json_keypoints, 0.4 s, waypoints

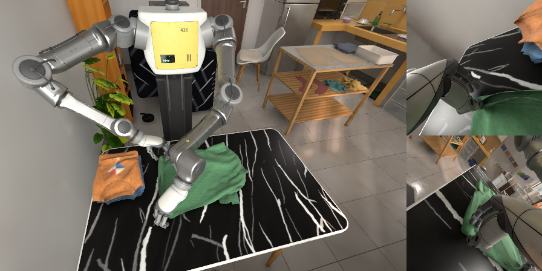R 459 -141 758, 17 13 -98, 1 99 13, 27, tips 15 29 134, 25 72 136, 6 72 135, -11 72 131. L 750 -141 756, 4 -7 -100, -61 79 -8, 26, tips 15 -30 135, 25 -72 136, 6 -72 136, -11 -72 132. Base. Camera 1094 -113 1461, -71 20 -67, 23 97 4
{"right": {"points": [438.7, -156.9, 875.4, 459.2, -164.2, 755.1, 459.5, -118.1, 761.3], "thumb": [15.0, 29.2, 134.2], "index": [24.8, 72.0, 135.5], "middle": [6.5, 71.9, 135.3], "ring": [-11.5, 72.3, 131.5]}, "left": {"points": [745.3, -133.0, 875.8, 736.5, -123.4, 754.3, 764.4, -159.5, 758.0], "thumb": [15.1, -29.9, 134.7], "index": [24.7, -71.6, 135.7], "middle": [6.2, -72.1, 135.7], "ring": [-11.2, -72.3, 131.7]}, "base": [0.0, 0.0, 0.000]}

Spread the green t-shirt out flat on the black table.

{"right": {"points": [438.9, -158.3, 887.4, 459.4, -165.7, 767.1, 459.6, -119.3, 773.3], "thumb": [14.6, 29.1, 134.8], "index": [24.8, 72.7, 134.9], "middle": [6.4, 71.9, 135.9], "ring": [-11.5, 72.4, 131.4]}, "left": {"points": [745.0, -134.2, 889.1, 736.1, -124.5, 767.6, 764.1, -160.8, 771.4], "thumb": [14.8, -30.0, 134.7], "index": [24.7, -71.7, 135.7], "middle": [6.2, -72.0, 135.7], "ring": [-11.2, -72.5, 131.7]}}
